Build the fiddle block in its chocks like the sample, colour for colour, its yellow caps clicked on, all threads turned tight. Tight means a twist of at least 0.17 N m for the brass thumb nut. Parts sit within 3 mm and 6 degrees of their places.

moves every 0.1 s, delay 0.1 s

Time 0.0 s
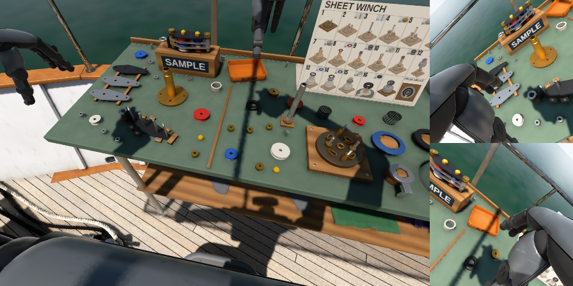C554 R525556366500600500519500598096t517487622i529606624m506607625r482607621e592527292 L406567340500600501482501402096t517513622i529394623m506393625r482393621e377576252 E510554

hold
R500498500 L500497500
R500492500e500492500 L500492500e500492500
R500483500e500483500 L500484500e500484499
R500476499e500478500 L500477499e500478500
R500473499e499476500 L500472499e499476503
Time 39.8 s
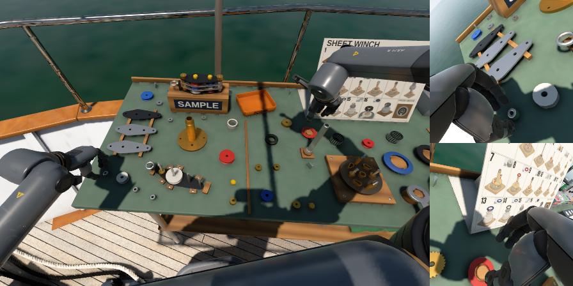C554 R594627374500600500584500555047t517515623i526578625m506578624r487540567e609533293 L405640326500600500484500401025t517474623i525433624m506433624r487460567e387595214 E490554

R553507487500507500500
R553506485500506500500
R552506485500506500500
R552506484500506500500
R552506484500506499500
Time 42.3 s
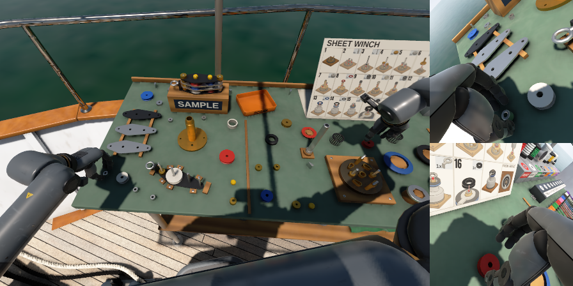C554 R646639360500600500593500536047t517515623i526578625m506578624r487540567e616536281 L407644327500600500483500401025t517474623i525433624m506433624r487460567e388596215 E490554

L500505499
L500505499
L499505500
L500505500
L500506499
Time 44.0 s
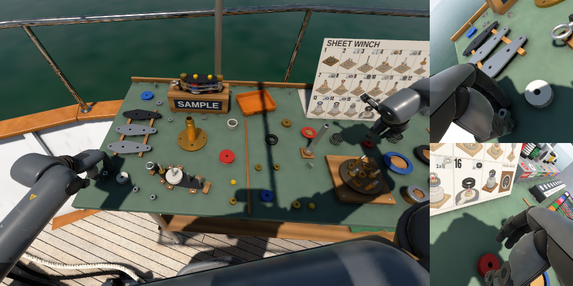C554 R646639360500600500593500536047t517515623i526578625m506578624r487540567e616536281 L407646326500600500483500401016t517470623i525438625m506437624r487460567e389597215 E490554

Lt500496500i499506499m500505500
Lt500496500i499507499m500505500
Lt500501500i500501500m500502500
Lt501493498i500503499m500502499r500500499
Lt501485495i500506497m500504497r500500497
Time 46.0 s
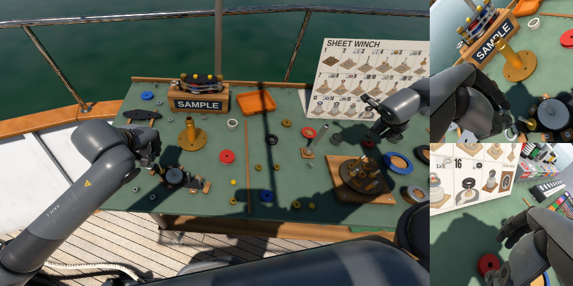C554 R646639360500600500593500536047t517515623i526578625m506578624r487540567e616536281 L455622329500600500473500404006t517465623i524443625m506442624r486458557e395604238 E490554

L551499481500503499500
L549498480500504500500
L546497479500504500500
L540497480500503500500
L526505486
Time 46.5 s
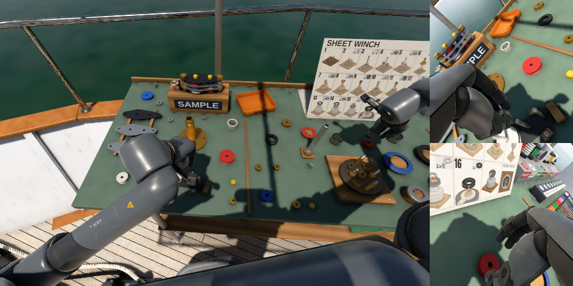C554 R646639360500600500593500536047t517515623i526578625m506578624r487540567e616536281 L483621318500600500467500406006t517465623i524443625m506442624r486458556e408611247 E490554

L512512493
L503511497t502487496i499508497m500507497
Lt501489496i499507497m500506497
hold
hold
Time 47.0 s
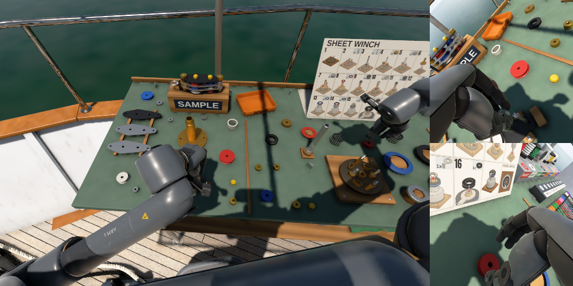C554 R647639360500600500593500536047t517515623i526578625m506578624r487540567e616536281 L486624316500600500467500406006t517466623i524444624m506442624r486458556e409612246 E490554

R500505499 L504506500i500506498
R499511498 L507513500e501500500
R498515498 L505512501
R498515498 L501508503
R499512499 L499506501
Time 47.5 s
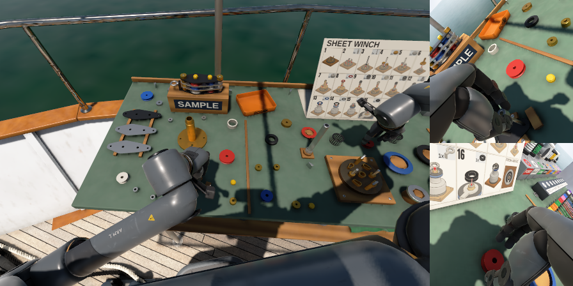C554 R646644359500600500593500536047t517515623i526578625m506578624r487540567e616538283 L488628316500600500467500406006t517466623i524444625m506442624r486458556e409612246 E490554

R500509500 L499506500
hold
L500501500
hold
hold
Rt500505500i500495500m500495500 L500509499
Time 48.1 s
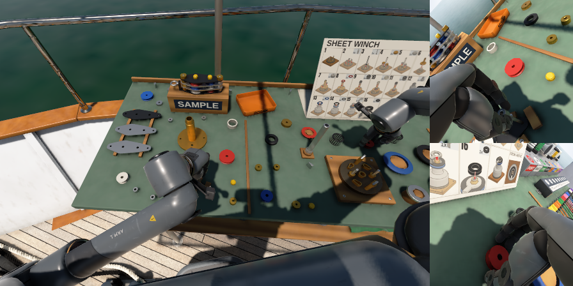C554 R646647359500600500593500536047t517515623i526578625m506578624r487540567e615540285 L488630317500600500467500406006t517466623i524444625m506442624r486458556e409612245 E490554

L500518499
Rt500505500i500495500m500495500 L499524499
Rt500504500i500495500m500495500 L499526500
Rt500504500i500495500m500495500 L499523499
Rt500504500i500495500m500495500 L500517499
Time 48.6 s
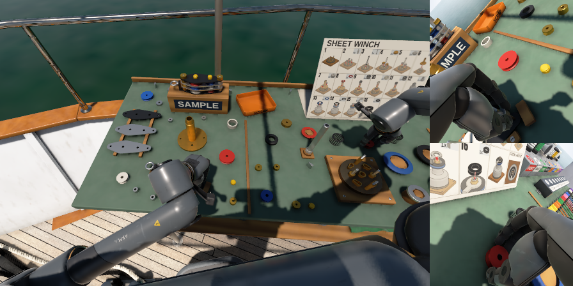C554 R646647359500600500593500536035t517521624i526572625m506572624r487540567e615540285 L488639317500600500467500406007t517466623i524444625m506442624r486458556e409613242 E490554

Rt500499500i500495500m500501500 L500509500
Rt500504499i500498499m500498499 Lt502488496
Rt501512497i500496498m500495498r500500498 L499501500t502486496m500506497
Rt501515497i500496499m500494498r500500497 Lt502485495i499507497m500507497
Ri500495499r500500497 Lt502483494i499508497m500508496
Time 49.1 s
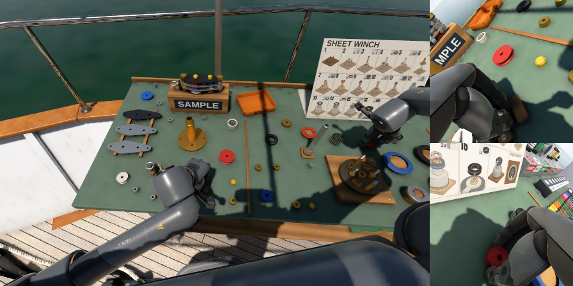C554 R646647359500600500593500536031t517522623i525568624m506570624r487540566e615540285 L488644317500600500467500406006t517466623i524444624m506442624r486457556e409613240 E490554

Rt501512498i500494499m500494498r500500497
Rr500500497
Rr500500497
hold
Rr500500497
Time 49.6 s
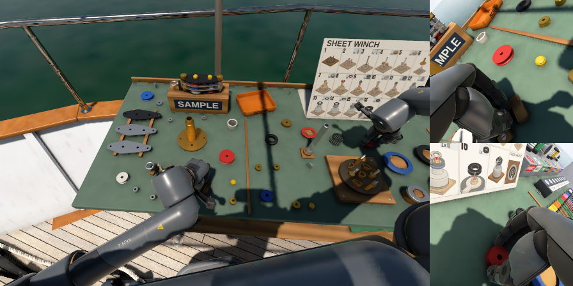C554 R646647359500600500593500536030t517523623i525569624m506570624r487540561e615540285 L488644316500600500467500406006t517465623i524444624m506442624r486457556e409613240 E490554

Lt501488496i499507497m500506497
Lt500496499i500502499m500502499
Rr500501499 Lt500501500i500499500m500499500
Lt500501500i500498500m500499500
Lt500501500i500498500m500498500
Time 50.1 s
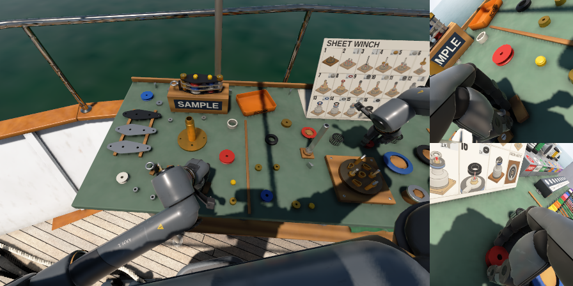C554 R646647359500600500593500536030t517523623i525568624m506570624r487541558e615540285 L488644316500600500467500406009t517468623i524443624m506441624r486457556e409613240 E490554

Rr500501499 Lt500501500i500497500m500498500
Lt500505500i501492501m500494500r500501502
Lt500512500i501484500m500488500
Lt500516500i502481500m500484500r500501506
Lt500515500i502476499m500483501r500501507
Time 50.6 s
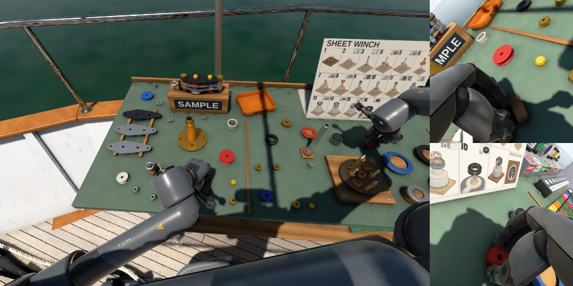C554 R646647359500600500593500536030t517523623i525568624m506570624r487542557e615540285 L488644317500600500467500406027t517476623i525433624m506432624r487458558e409613240 E490554

L500501500500500500500t500508500i501485500m500486501r500501511
Lt500503500i500497501m500489501r500500510
Li500504501m500492501
Lm500498500r500500504
Li500503500m500504500r500500503
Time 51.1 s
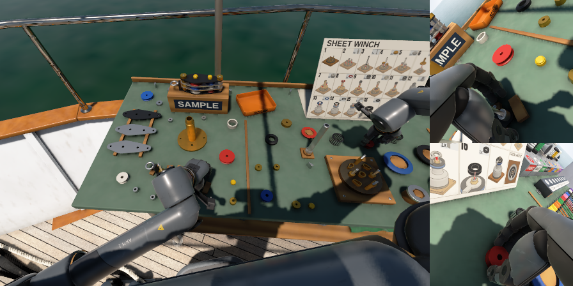C554 R646647359500600500593500536030t517523623i525568624m506570624r487542557e615540285 L488644316500600500467500406054t517487623i527418625m506415625r487459571e409613240 E490554

Lm500505500
hold
hold
R500499500 L499499500m500502500r500500499
R500491500 L499490500r500500498
R498482500 L499479501t500503500i500497500m500498500r500500497
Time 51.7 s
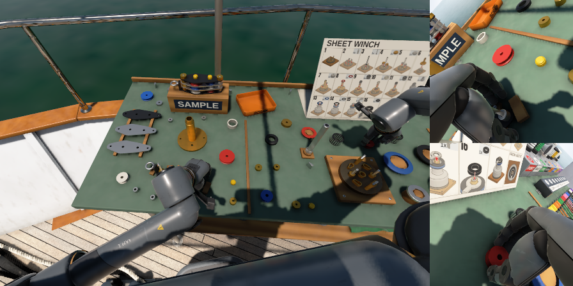C554 R646646359500600500593500536030t517523623i525568624m506570624r487542557e615540284 L488643316500600500467500406051t517487623i527420625m506419625r487460573e409613240 E490554

R490473502500499500500 L496466504500499500500t500509500i501491500m500492500r500500497
R479469506500497500500 L489459507500498500500r500500494e496495516
R464475510500495500500 L477462513500497500500m500494500r500500496
R452484514500494500500t502513497i500493498m500493498r500501500 L465472519500496500500
R447488515499494500500t502515497 L456484523500496499500m500499500
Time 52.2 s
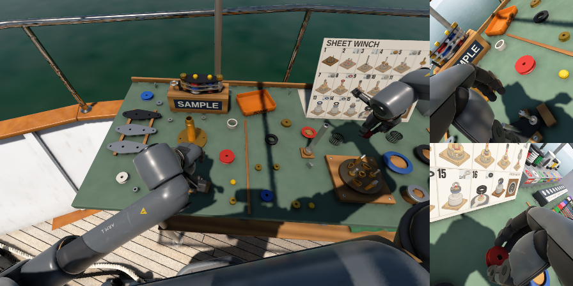C554 R632633363500600501591499541030t517523623i525568624m506570624r487542557e616534280 L479624322500600500471500404068t517495623i527411625m506411625r487459567e405610246 E490554

R446488515499493500500 L452493525500495499500
R447488513500493500500m500493498 L451498526500494500500
R447487513500493500500 L451500525500494501500
R446488512500493500500e490497517 L452501525500495500500
R446489511500493500500 L452503525500495500500
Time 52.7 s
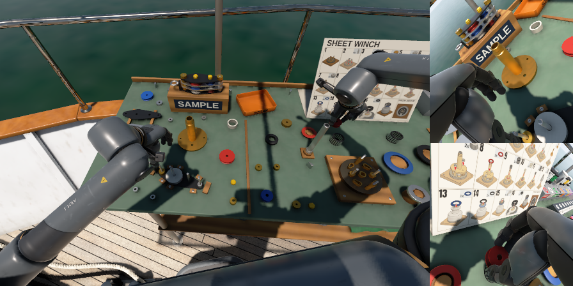C554 R606627370501600500586499552030t517523623i525568624m506570624r486543557e614533285 L456623333500600500479500402068t516496623i527411625m506411625r487460567e398605243 E490554

R444493506500492500500 L451507525501495500500
R444497501500492500500 L452509525501495500500
R444499499500492501500 L452512524500494500500
R444499498500492501500 L453514523500494501500
R444500497499492500500 L457517522501495501500
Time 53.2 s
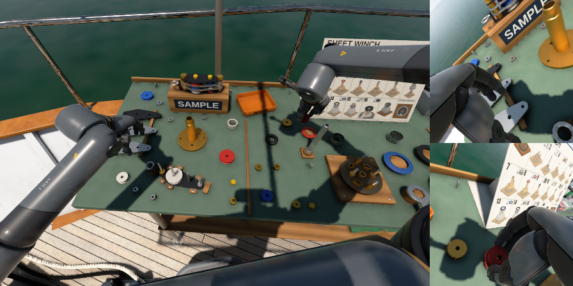C554 R576624372500600501577500563030t517523623i525568624m506570624r486543557e608534295 L430628347501600499488499401068t517496623i527411625m506411625r487460567e393601242 E490554

R443499495500492500500e479500523 L463519519501496500500
R444499491500492500500e480502521 L475519512
R446499487500492500500e479503520 L487517505
R448500481500492501500 L496510501
R449500478500492501500 L500503500
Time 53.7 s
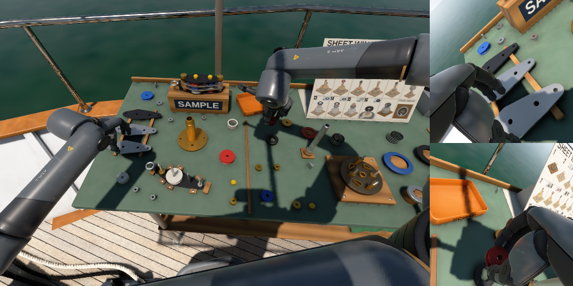C554 R544624366500600501566499575030t517523623i525568624m506570624r486543557e596535308 L416638354501600500493500400068t517496623i527411625m506411625r487460567e392600243 E490554

R449500476499492500500 L501500500
R449499476500492500500
R450499474500492500500 L500500500500499500500
R451500472500492500500
R453499469500492500500
